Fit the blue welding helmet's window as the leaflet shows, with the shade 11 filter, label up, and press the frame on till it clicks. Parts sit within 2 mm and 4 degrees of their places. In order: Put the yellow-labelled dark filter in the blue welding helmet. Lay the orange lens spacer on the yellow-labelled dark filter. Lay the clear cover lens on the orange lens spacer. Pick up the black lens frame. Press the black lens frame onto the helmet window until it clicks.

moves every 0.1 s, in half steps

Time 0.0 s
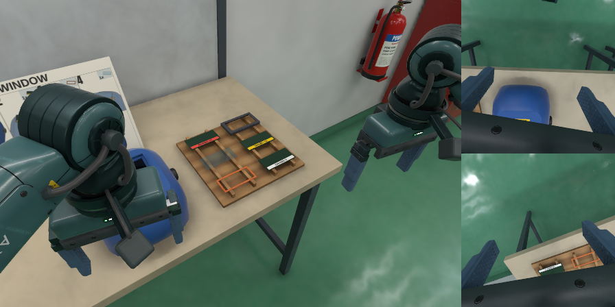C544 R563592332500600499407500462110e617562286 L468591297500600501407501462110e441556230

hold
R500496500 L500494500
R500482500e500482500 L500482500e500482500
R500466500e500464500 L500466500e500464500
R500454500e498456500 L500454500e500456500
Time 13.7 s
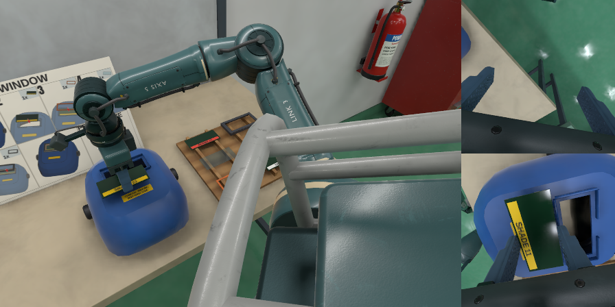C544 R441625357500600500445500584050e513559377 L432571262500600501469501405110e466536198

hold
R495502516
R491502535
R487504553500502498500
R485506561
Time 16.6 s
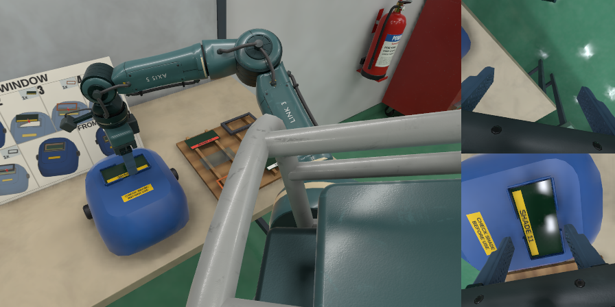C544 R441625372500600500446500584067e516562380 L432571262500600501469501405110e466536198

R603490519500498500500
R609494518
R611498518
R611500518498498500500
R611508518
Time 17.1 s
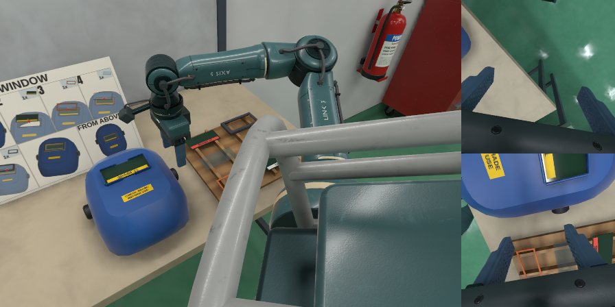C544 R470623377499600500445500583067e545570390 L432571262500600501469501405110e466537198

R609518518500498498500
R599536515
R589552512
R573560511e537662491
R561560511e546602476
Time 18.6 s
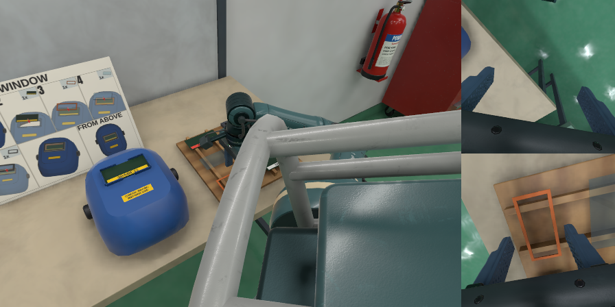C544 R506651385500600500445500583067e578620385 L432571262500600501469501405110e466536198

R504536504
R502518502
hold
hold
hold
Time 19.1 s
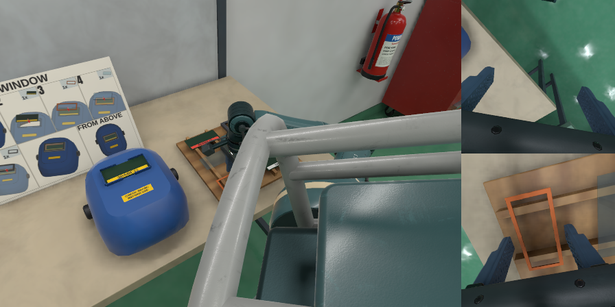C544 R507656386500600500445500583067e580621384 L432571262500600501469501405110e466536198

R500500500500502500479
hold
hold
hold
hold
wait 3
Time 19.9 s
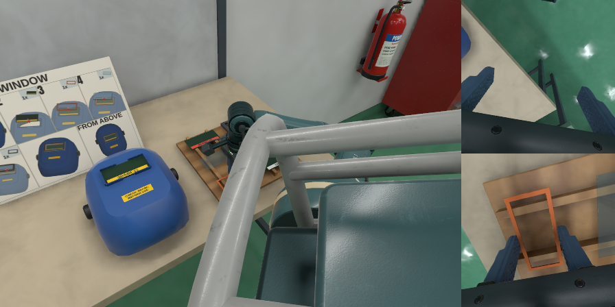C544 R507656386500600500445500584050e580621384 L432571262500600501469501405110e466536198

R500478500
R498454500
R488432497
R472418494
R449414489
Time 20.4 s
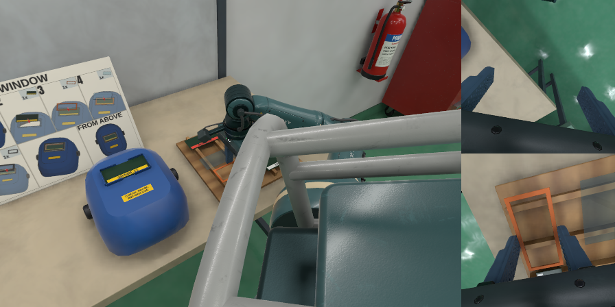C544 R504642385500600500445500584050e574616388 L432571262499600501469501405110e466536198

R431420486
R417428483
R409438480
R401456479
R396476477e410420498
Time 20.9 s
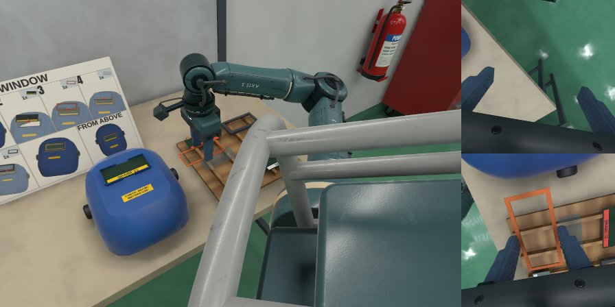C544 R481624380501600501446500584050e553588395 L432571262499600501469501405110e466536198

R392496476
R390508478
R390512478498500502500
R392514476e401456467
R397514479
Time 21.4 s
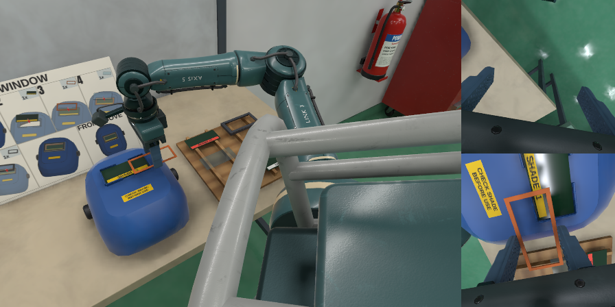C544 R452625374501600500446501584050e525573389 L432571262499600501469501405110e466536198

R407512484502500502500
R429510488
R455508492
R478504498
R494502501
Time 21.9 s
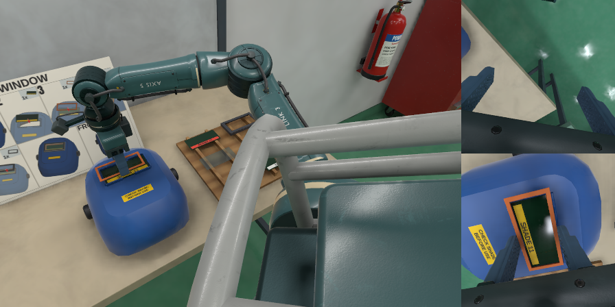C544 R435626370500600500446500584050e510570382 L432571262499600501469501405110e466536198

hold
hold
hold
hold
R510502505
R517506510
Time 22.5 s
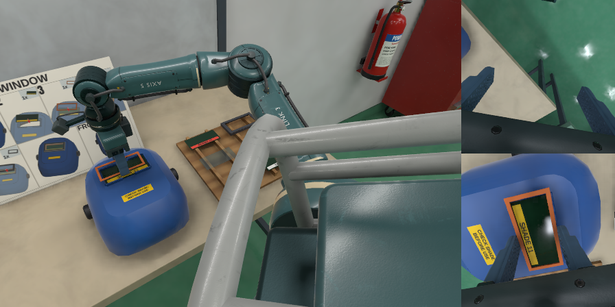C544 R436627371500600500446500584050e510570383 L432571262500600501469501405110e466536198

R513508507
R504510502
R500512500
R500512500
R500510500
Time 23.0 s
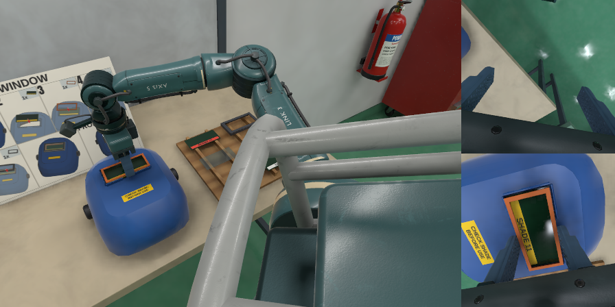C544 R437630372500600500446500584050e512571384 L432571262500600501469501405110e466536198

R500510500
hold
hold
R500502500
R500500500498500500517
hold
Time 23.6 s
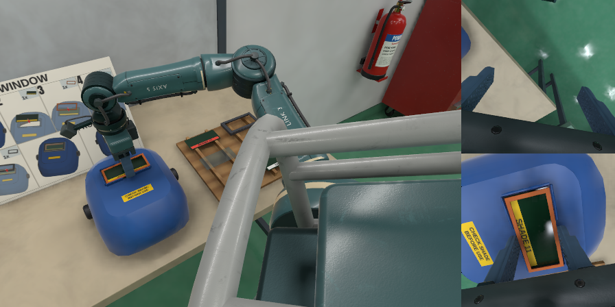C544 R437630372500600500446500584051e512571384 L432571262500600501469501405110e466536198

hold
hold
hold
hold
R500500500500500500479
hold
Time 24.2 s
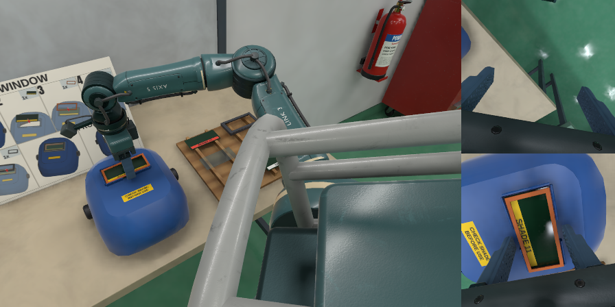C544 R437630372500600500446500584057e512571384 L432571262500600501469501405110e466536198

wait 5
R498500500
hold
hold
hold
R500500498
hold
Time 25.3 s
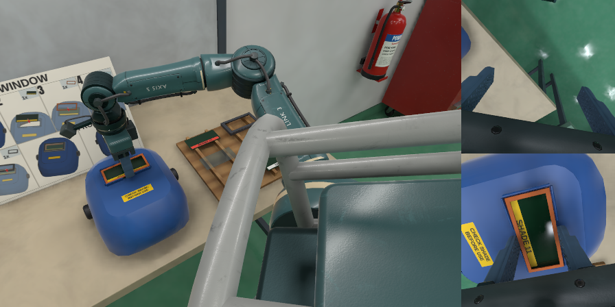C544 R437630371500600500446500584050e512571384 L432571262500600501469501405110e466536198

R498502498
R500506500
R500506500
hold
hold
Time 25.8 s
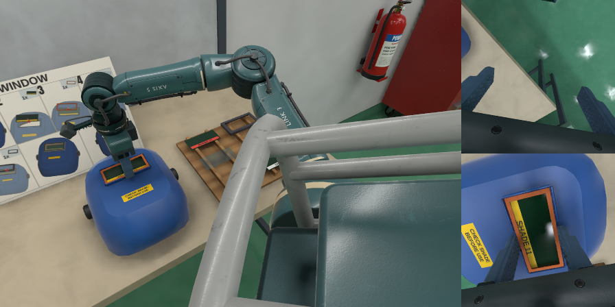C544 R437630371499600500446500584050e512571384 L432571262499600501469501405110e466536198

hold
R500502500498500504500
R500502500495500508500
R500500500
R500500500498500502517
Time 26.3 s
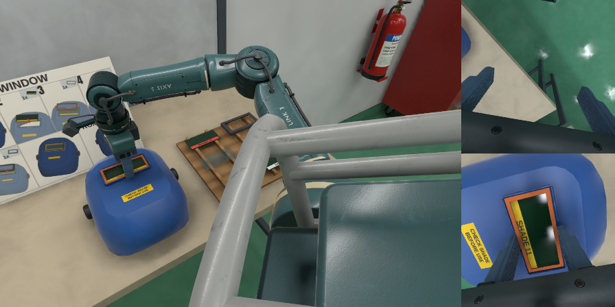C544 R437631371496600497446500584051e514572385 L432571262500600501469501405110e466536198

hold
hold
hold
hold
hold
R502482502
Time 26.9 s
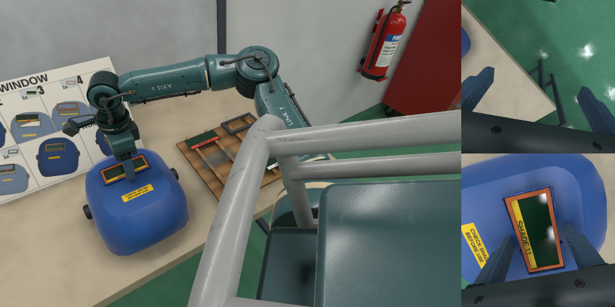C544 R437630371496600497446501584067e514572385 L432571262500600501469501405110e466536198

R510466505
R536466521502500498500
R565478538
R582488549502498498500
R588494552502498496500
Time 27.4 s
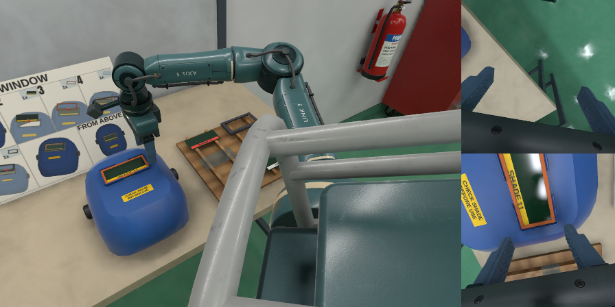C544 R452624380497600498445500584067e526572389 L432571262500600501469501405110e466536198

R590498552502498496500
R590500554502498496500
R590510554
R588522552500498496500
R580540549
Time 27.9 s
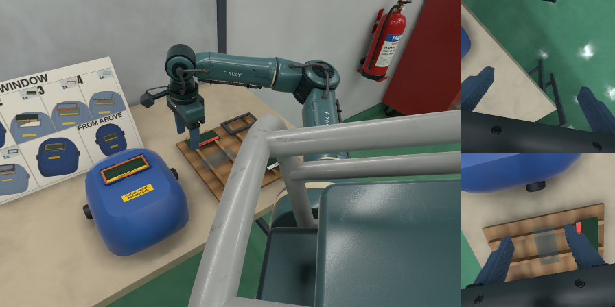C544 R476627395499600499444500583067e549584394 L432571262500600501469501405110e466536198

R572556545502498496500
R561564536
R550562529
R536548521
R523532514
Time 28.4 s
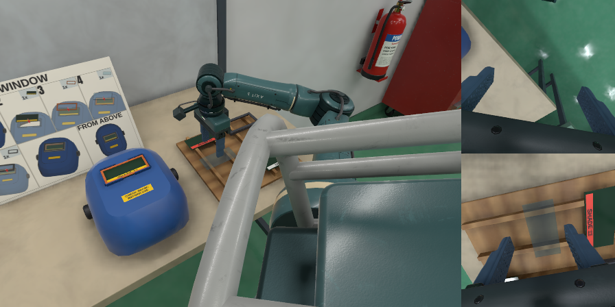C544 R489642403500600500443500582067e562602394 L432571262500600501469501405110e466536198

R510516505
hold
R500500500
hold
R502502502
R507520509500502500500
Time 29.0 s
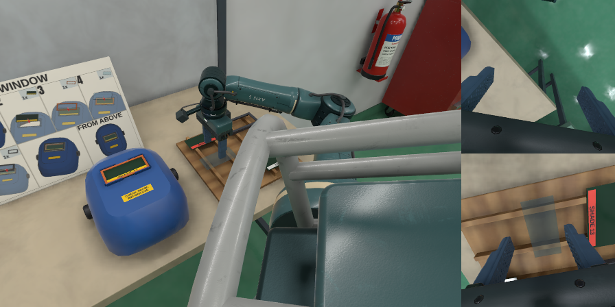C544 R490643404500600500443500582067e563604394 L432571262500600501469501405110e466536198

R515542517500504500500
R515554517500504500500
R509552511e514512495
R505536507e508502497
R502518502
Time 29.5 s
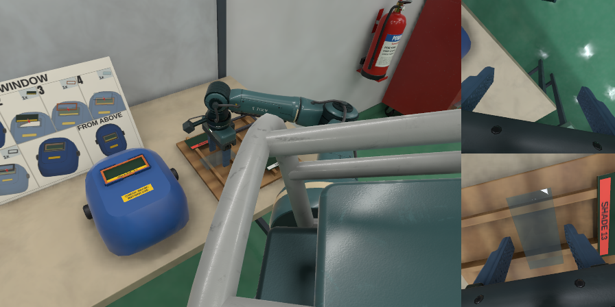C544 R493655407501600500445500584067e567608392 L432571262500600501469501405110e466536198

hold
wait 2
R500500500
R500502500500500500479
hold
hold
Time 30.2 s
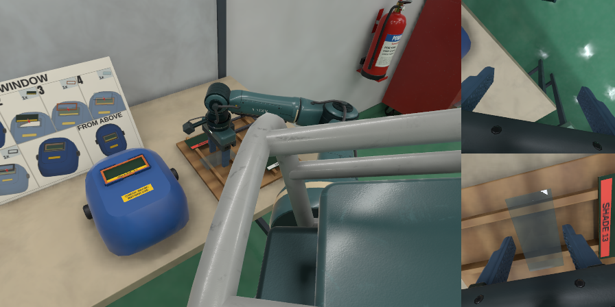C544 R493656407500600500445500584058e567608392 L432571262500600501469501405110e466536198

hold
hold
hold
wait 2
R500480500
R498458500
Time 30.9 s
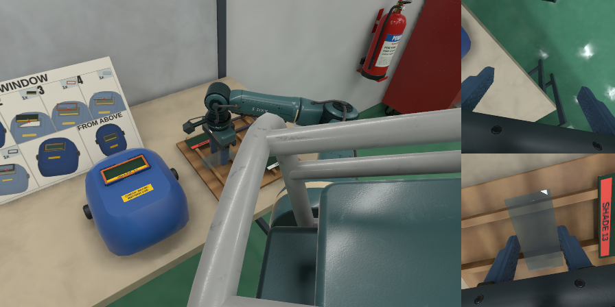C544 R493654407501600500445500584050e567608392 L432571262500600501469501405110e466536198

R490434495
R483420488500502500500
R464416479
R445420467
R433426458
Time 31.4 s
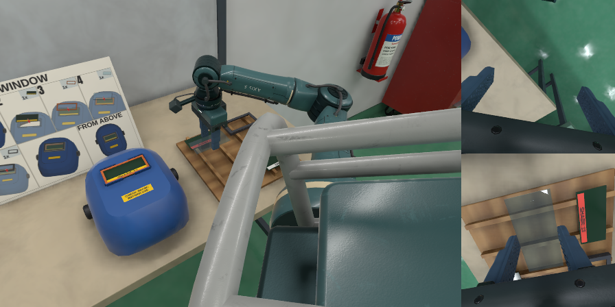C544 R485634402500600500446500584050e559596395 L432571262499600501469501405110e466536198

R428436453e436426500
R422454451e428430494
R414474446e423432487
R411490444498500502500e419444483
R409504444e415458480
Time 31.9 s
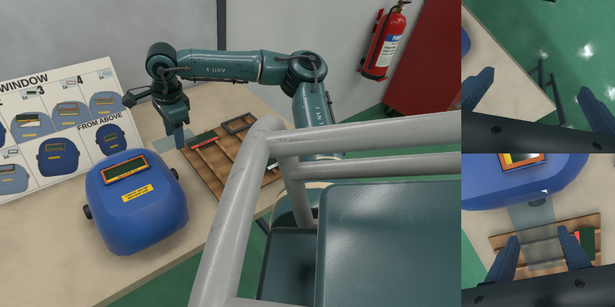C544 R463623388501600500446500584050e538576392 L432571262499600501469501405110e466537198

R409510444e414466476
R411512444e412472470
R416512448e416482468
R424512453
R443510467
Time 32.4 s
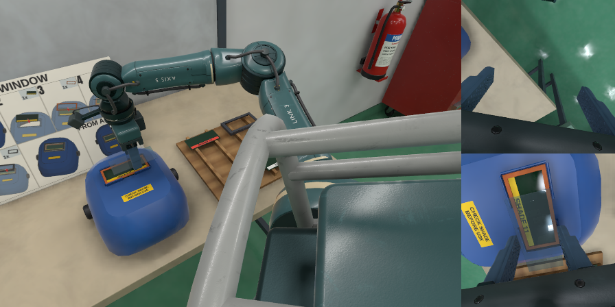C544 R440626373501600500446501584050e515569384 L432571262499600501469501405110e466536198

R464506479
R485502491
R496500498
hold
hold
R505500507
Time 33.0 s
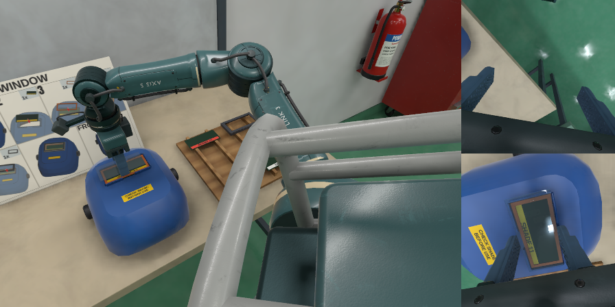C544 R435627370500600500446500584050e510569382 L432571262500600501469501405110e466536198

R511504509
R509508507
R504510502
R500510500
R500510500
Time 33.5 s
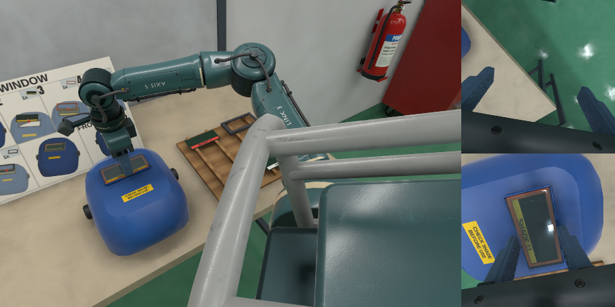C544 R437629371500600500446500584050e511570383 L432571262500600501469501405110e466536198

R500508500
R500506500
hold
hold
R500500500
hold
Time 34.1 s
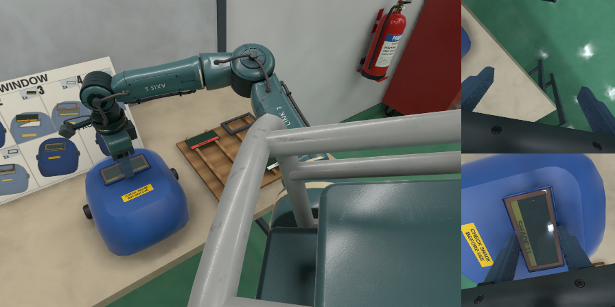C544 R437630371500600500446500584050e511570383 L432571262500600501469501405110e466536198

R500500500500500500517
hold
hold
hold
hold
hold
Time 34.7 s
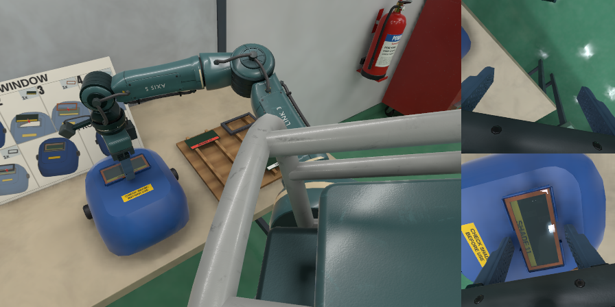C544 R437630371500600500446500584067e511570383 L432571262500600501469501405110e466536198

R502482502500500500514
R507466509
R529468531
R551482555e554512527
R566492570e567522534
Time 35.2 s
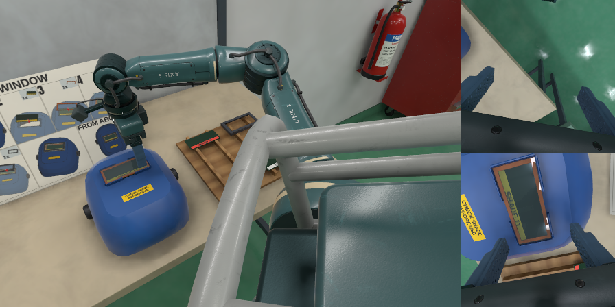C544 R445624380500600500446500584081e518570386 L432571262500600501469501405110e466537198

R570496576502498500500e570522530
R570498576e568524526
R570498574e564528522
R570500574500500498500e561530517
R570506576
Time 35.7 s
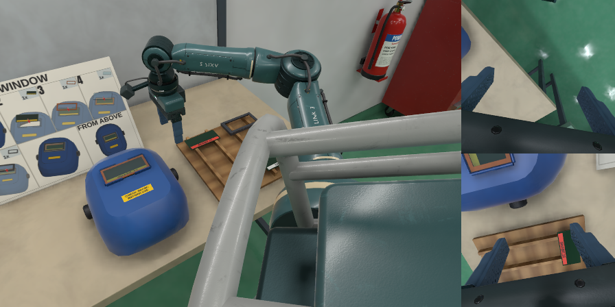C544 R464623401500600500445500583081e537577393 L432571262500600501469501405110e466537198

R570512576
R568520574500498498500
R568526572
R566530572
R566534570
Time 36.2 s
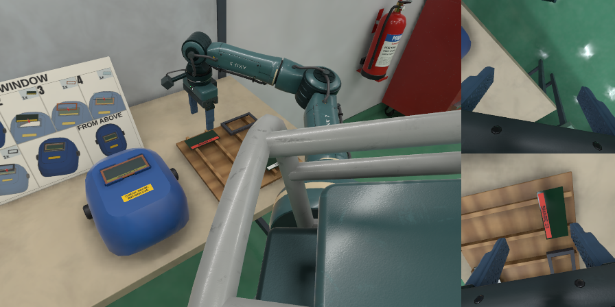C544 R482630421500600500444500583081e551587395 L432571262500600501469501405110e466537198

R566536570
R566534572
R566534570502498498500
R560532566
R555530559
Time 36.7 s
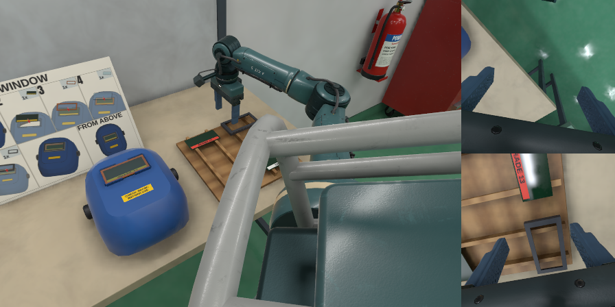C544 R499639440500600500443500582081e559597395 L432571262500600501469501405110e466537198

R540522544
R526512526
R511504513
R502502504500500500500
hold
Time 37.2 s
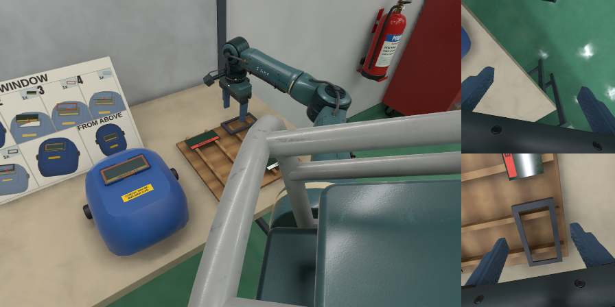C544 R504642445500600500443500582081e560598395 L432571262500600501469501405110e466537198

hold
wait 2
R510510505
R519522510500502500500
R527538514500504500500
R527544514500504500500
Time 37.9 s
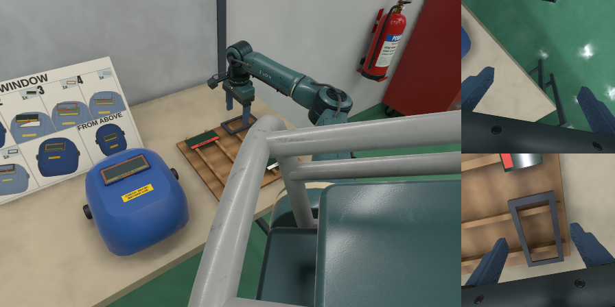C544 R508646447500600500444500583081e561601394 L432571262500600501469501405110e466537198

R519542508
R508534503
R502522500
R500512500
R500506500
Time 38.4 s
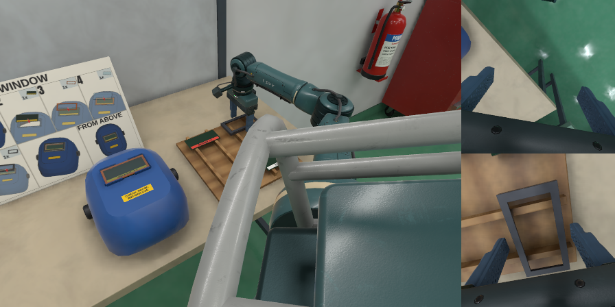C544 R510654448500600500445500584081e563604394 L432571262500600501469501405110e466537198

hold
hold
hold
R498500500500500500466
hold
hold
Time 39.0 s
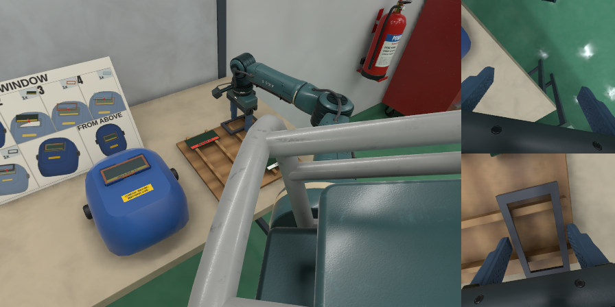C544 R510654448500600500445500584068e563604394 L432571262500600501469501405110e466537198

hold
hold
hold
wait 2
R500480500
R496460496
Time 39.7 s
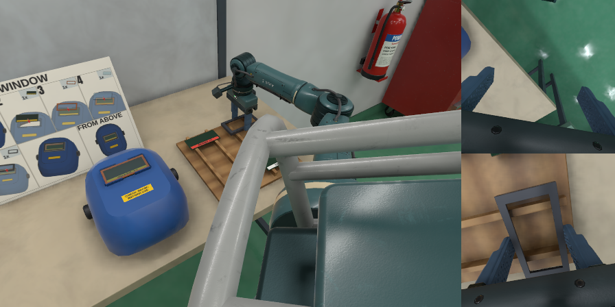C544 R510653448500600500445500584064e563603394 L432571262500600501469501405110e466537198

R478450476
R458448456
R443450443
R436454434
R432458430
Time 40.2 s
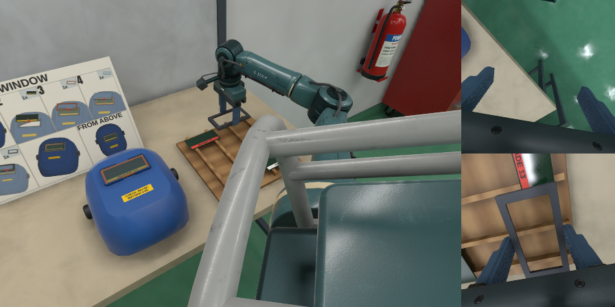C544 R499639436501600501445500584064e560599394 L432571262500600501469501405110e466537198

R432460432e474466504
R432460432498502502500e468466503
R434460430
R434458430500500502500
R432460432
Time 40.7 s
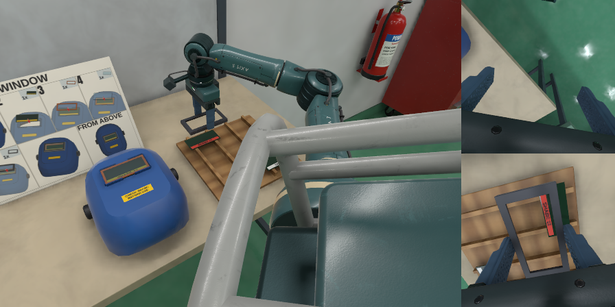C544 R480628417500600500446500584064e551588395 L432571262499600501469501405110e466536198

R430466430
R430474428
R430484428e443464489
R428494427e439470487
R428502425e437472484
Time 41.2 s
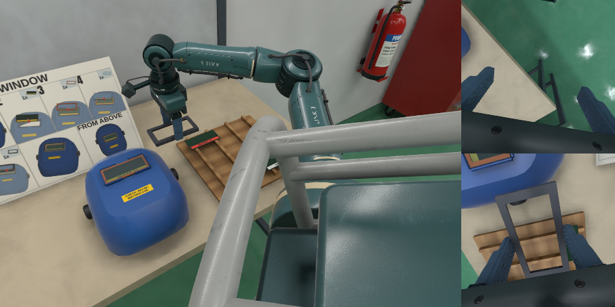C544 R461623397501600501446500584064e536576392 L432571262499600501469501405110e466537198

R428504425
R428508425
R428508427498500502500
R434508432
R441506441e440492473
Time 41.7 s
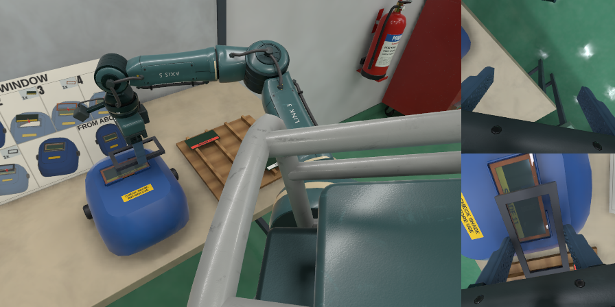C544 R442625377501600500446500584064e517569385 L432571262499600501469501405110e466536198

R456506456e456498480
R472504471e471498485
R487500487e487500493
hold
hold
